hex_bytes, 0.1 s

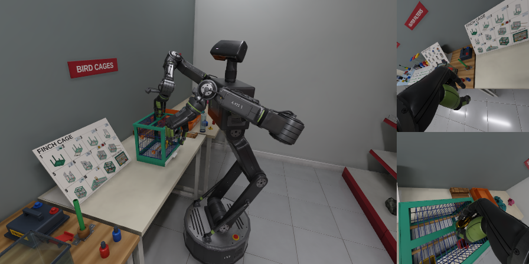R -227 408 1153, -6 100 0, -47 -3 88, 18, tips 14 29 124, 22 62 125, 3 63 125, -13 57 122, -28 58 110. L -65 338 659, 1 100 0, 98 -1 22, 10, tips 15 -29 125, 15 -64 126, 6 -43 74, -9 -40 66, -22 -39 60. Base. Camera 691, 2 41 91, 100 -5 0

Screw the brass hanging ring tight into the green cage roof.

800800800800800800F687FB7CA81B7FE82B81880780E80D800800800800800800800800800800800800E5C800800800800800800800800800800800800800800800800800800
